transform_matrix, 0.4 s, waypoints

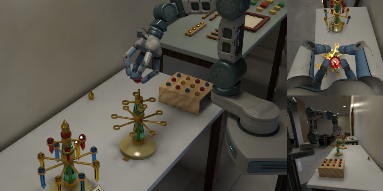R 523 -89 330, 42 51 -75, 22 -86 -46, 44, tips 0 -28 155, 25 0 154, 0 35 157, -35 0 157. Base. Camera 561 1347 1142, -4 -85 -53, -100 4 2
matrix: 0.880 0.218 0.423 0.523 -0.034 -0.858 0.512 -0.089 0.475 -0.465 -0.747 0.330; gripper: 0.044; thumb: 0.000 -0.028 0.155; index: 0.025 0.000 0.154; middle: 0.000 0.035 0.157; ring: -0.035 0.000 0.157
base: 0.000 0.000 0.000

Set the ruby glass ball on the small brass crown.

matrix: 0.880 0.224 0.418 0.523 -0.028 -0.855 0.518 -0.086 0.474 -0.468 -0.746 0.332; gripper: 0.029; middle: 0.000 0.026 0.154; ring: -0.026 0.000 0.154
